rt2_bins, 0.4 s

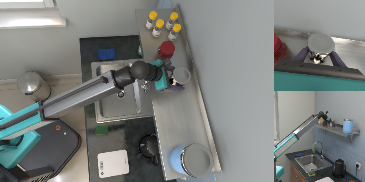R 796 -604 1552, 58 -58 -58, -71 -71 0, 82. Camera 337 -548 2359, 33 8 -94, 59 -80 13

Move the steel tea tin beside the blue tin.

0 128 128 139 128 128 128 111
